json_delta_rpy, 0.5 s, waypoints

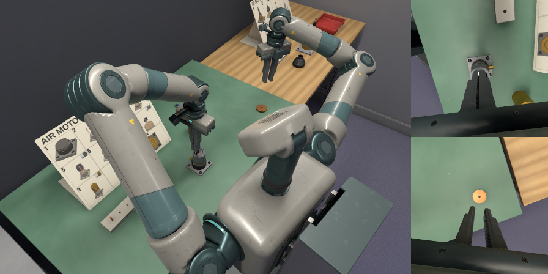R 443 -519 1036, 0 0 -100, -37 -93 0, 19. L 403 -62 992, 0 0 -100, 99 17 0, 2. Camera -106 389 1802, 48 -47 -74, -69 -72 1

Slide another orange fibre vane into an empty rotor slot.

{"right": {"position": {"x": 0.0, "y": -0.1, "z": -0.1}}, "left": {"position": {"x": -0.1, "y": -0.8, "z": -10.0}, "grip": 0.00}}
